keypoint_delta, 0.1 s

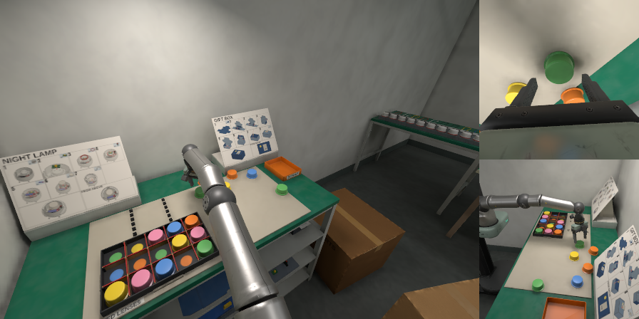R -207 638 798, 5 98 19, -97 0 25, 80. Base. Camera 709, 0 52 86, 100 0 0

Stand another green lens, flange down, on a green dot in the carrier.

R499515503500500500500500500
